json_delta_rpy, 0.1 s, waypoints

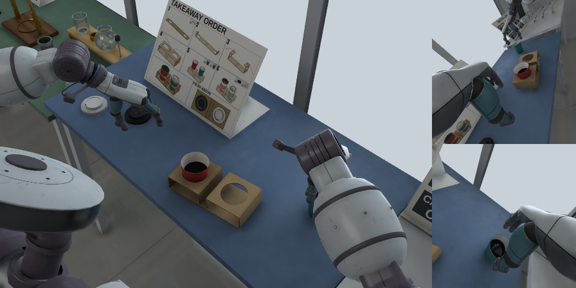R 758 -252 129, 0 0 -100, 100 -1 0, 94, tips 21 1 153, 30 115 155, 6 115 155. L 616 241 149, 12 -14 -98, -59 79 -18, 53, tips 21 -8 153, 22 -108 155, 8 -54 93. Base. Camera 9 -501 1067, 54 42 -73, 62 -79 0

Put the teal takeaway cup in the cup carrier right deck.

{"right": {"position": {"x": 1.0, "y": -2.6, "z": -1.5}, "rotation": {"roll": -0.3, "pitch": -0.3, "yaw": -0.1}, "thumb": {"thumb_x": 0.1, "thumb_y": 0.1, "thumb_z": 0.0}, "index": {"index_x": -0.1, "index_y": 0.3, "index_z": -0.1}, "middle": {"middle_x": 0.1, "middle_y": 0.8, "middle_z": 0.0}}, "left": {"position": {"x": 0.8, "y": 0.8, "z": 0.0}, "rotation": {"roll": -0.4, "pitch": -0.1, "yaw": -0.4}, "thumb": {"thumb_x": 0.0, "thumb_y": -0.4, "thumb_z": -0.3}, "index": {"index_x": 0.0, "index_y": 0.2, "index_z": 0.0}}, "base": {"forward": 0.0, "left": -0.3, "turn_left": 0.0}}
